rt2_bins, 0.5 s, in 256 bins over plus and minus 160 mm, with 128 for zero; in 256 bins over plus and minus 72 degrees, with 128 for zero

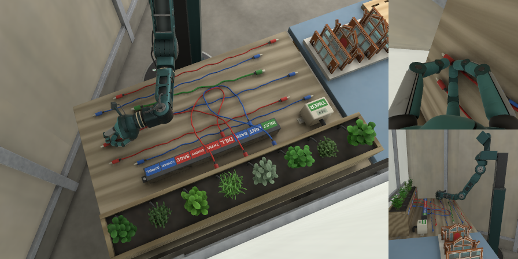R 597 -179 28, 25 -67 -70, -24 66 -72, 6, tips 0 -17 152, 8 5 151, -6 3 155. Base. Camera 938 197 1057, -36 -6 -93, -6 100 -4

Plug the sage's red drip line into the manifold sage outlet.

0 126 134 150 128 128 128 250 128 128 128 127 128 128 129 125 128 128 128 128
